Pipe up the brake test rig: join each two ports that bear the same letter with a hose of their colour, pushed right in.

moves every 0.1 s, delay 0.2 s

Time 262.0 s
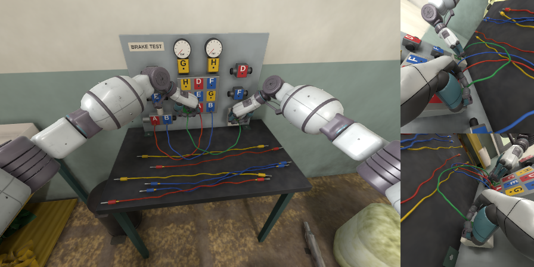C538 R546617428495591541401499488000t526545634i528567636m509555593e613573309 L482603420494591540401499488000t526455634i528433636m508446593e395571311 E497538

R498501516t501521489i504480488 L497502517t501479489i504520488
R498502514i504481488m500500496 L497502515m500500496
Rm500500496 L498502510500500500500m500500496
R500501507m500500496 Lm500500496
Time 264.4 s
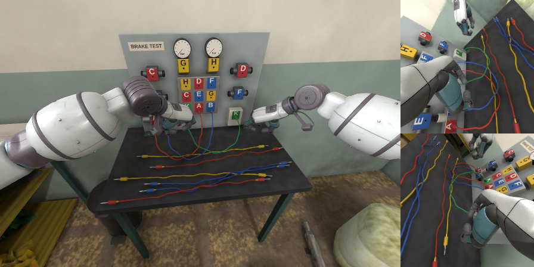C538 R565606394508592538406495533010t524537633i526579635m509555593e650566275 L474599379480592534418504442010t524464633i526421635m509446592e369574290 E497538

R522500487499519502500 L484509479499480498500
R522501487499519501500 L484510478500480498500e493506490
R522502487499519501500e512491481 L484511478500480499500
R522504488499519502500 L484512478499480499500
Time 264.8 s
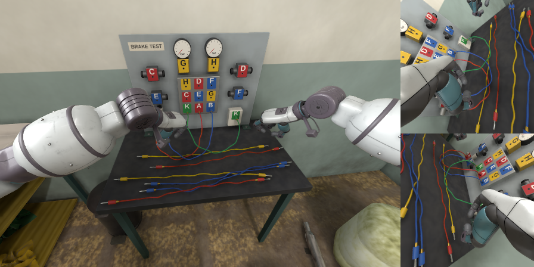C538 R574606388515593533418493557010t524537633i526579635m509555593e656563266 L467602370475593527437506422010t524464633i526421635m509446592e365577285 E498538

R523506488499520502500 L485513479499480498500
R522511487499520502500 L485516479499480498500
R522513487499519501500 L485519479499480499500
R521516488499519501500 L484522479499480499500
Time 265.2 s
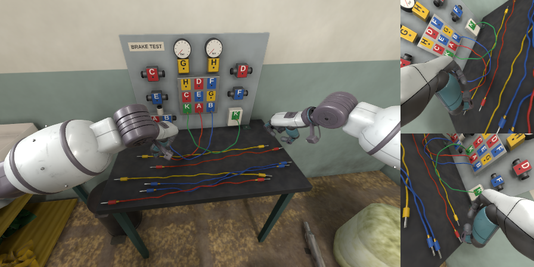C538 R584609383520594526437492577010t524537633i526579635m509555593e660561259 L461608361472594519462507408010t524464633i526421635m509446592e363582281 E497538

R521521488499519501500 L485525479499480499500
R521526488499519501500 L485528480499480499500
R520528488499519501500 L487529480499481499500e502516492
R518528488499518502500 L487529481499482499500
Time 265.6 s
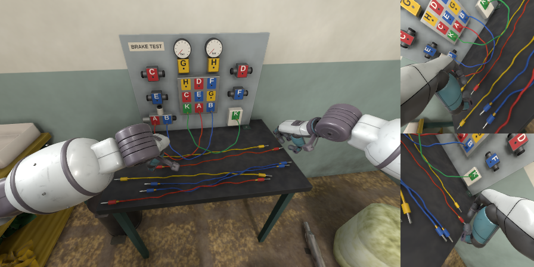C538 R593617378524595519459492591010t524537633i526579635m509555593e663562254 L454617352471595510489508401010t524464633i526421635m509446592e363589276 E497538

R516524490499515501500 L488526484499484500500
R513519493499512501500 L490520487499487500500
R508512496499508500500 L494513492499492500500
R504506498 L498506496499496500500
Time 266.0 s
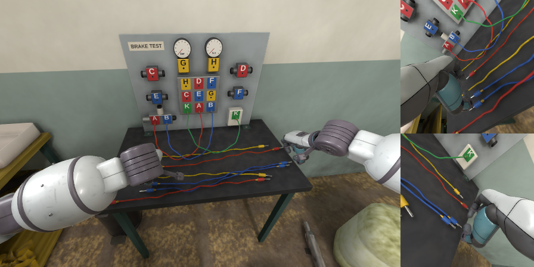C538 R599627373524596512480493598010t524537633i526579635m509555593e663564251 L450627345471596503512507401010t524464633i526421635m509446592e364594273 E497538

hold
hold
hold
R500501501500500504500e502494498
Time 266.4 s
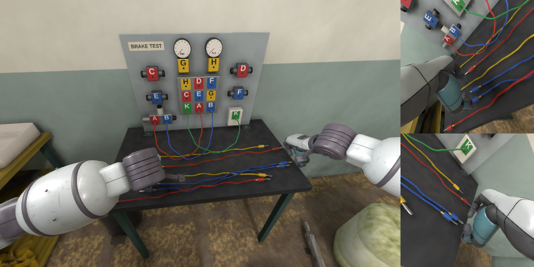C538 R600629373525596511483494598010t524537633i526579635m509555593e663564251 L449629344471596502515506401010t524464633i526421635m509446592e364595272 E497538

R501503501499499509500
R502505502498499514500
R502507502497499517500
R502508503497499519500
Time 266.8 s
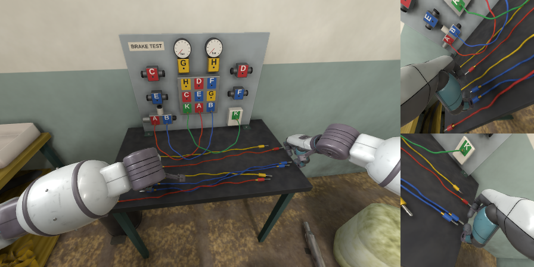C538 R600630373515598509483493598010t524537633i526579635m509555593e664562249 L449629344471596501515506401010t524464633i526421635m509446592e365595272 E497538

R502508503497498519500
R502508503498498517500
R502508502499499515500
R501511501499500510500
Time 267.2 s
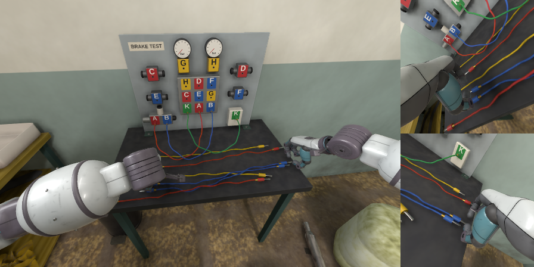C538 R600633374490599505482493598010t524537633i526579635m509555593e665561246 L449629344471596501515506401010t524464633i526421635m509446592e364595272 E497538

R501513500
R500510500
hold
hold
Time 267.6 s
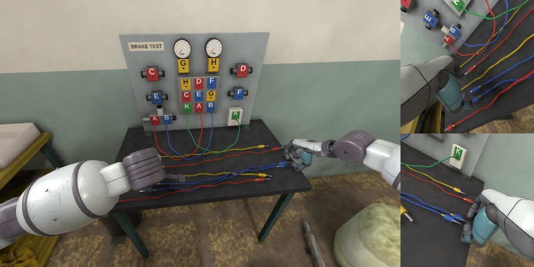C538 R600637374481598504483493598010t524537633i526579635m509555593e665562245 L449629344471596501515506401010t524464633i526421635m509446592e364595272 E497538

Rt500502500i500497500
Rt500503500i501495500
hold
Rt500503500i501495500
Rt500503500i500495500
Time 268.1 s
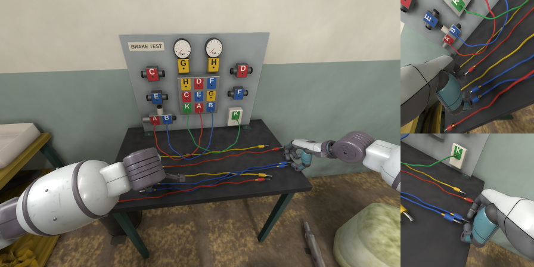C538 R600637374481598504483493598006t524539633i527576635m509555593e665562245 L449629344471596501515506401010t524464633i526421635m509446592e364595272 E497538

Ri500495500
Rt499503500i500495500
Rt500503500i501495500
R499501501500500501500t500504500i501496500
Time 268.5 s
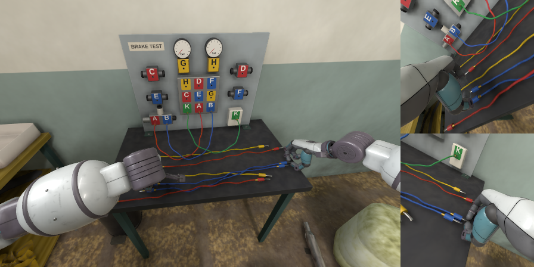C538 R600637374481598504483493598000t524542633i527570635m509555593e665562245 L449629344471596501515506401010t524464633i526421635m509446592e364595272 E497538

Rt500504501
Rt500501500i500499499
Rt500503498i500496497m500499498
R500502500t501505497i501493496m500499496
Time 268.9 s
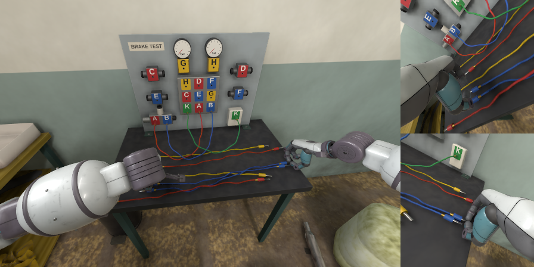C538 R599637375480598504483493598000t524545633i528567636m509555593e665562246 L449629344471596501515506401010t524464633i526421635m509446592e364595272 E497538

Rt501506497i501493496
Rt501507497i501493496m500500496
Rt501504498i501495498m500500496
Rt500502500i500498500m500500496
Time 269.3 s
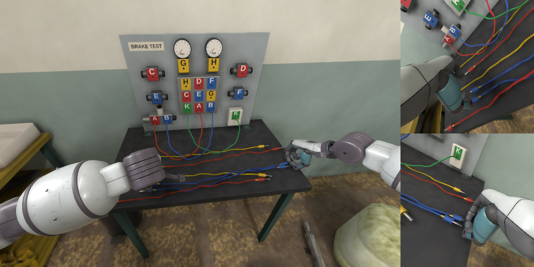C538 R599638375480598504483493598000t524545632i528565634m509554589e665562246 L449629344471596501515506401010t524464633i526421635m509446592e364595272 E497538

hold
hold
Rt501503499i501496498m500501500
hold
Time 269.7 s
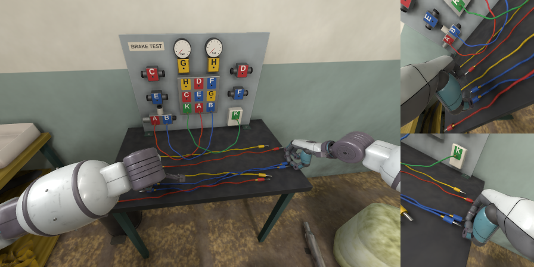C538 R599637375480598504483493598000t524545632i528565636m509554585e665562246 L449629344471596501515506401010t524464633i526421635m509446592e365595272 E497538

hold
R502500502m500500501
R504499507500499500500
R506499512500498500500
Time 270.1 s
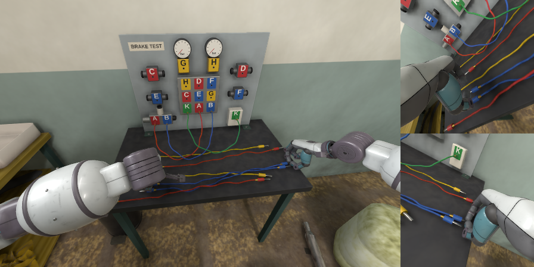C538 R600637375480598504483493598000t524546632i528565635m509555585e665562246 L449629344471596501515506401010t524464633i526421635m509446592e364595272 E497538

R507500514500495500500
R507500513500493500500
R507500513501492500500
R506500513501493500500
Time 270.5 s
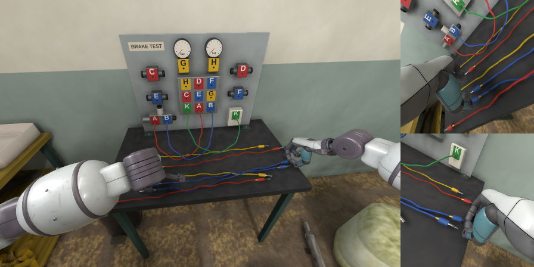C538 R602637379480598503479493597000t524545632i528565635m509555585e664564249 L449629344471596501515506401010t524464633i526421635m509446592e364595272 E497538

R505500512500494500500
R503500509500495500500
hold
hold
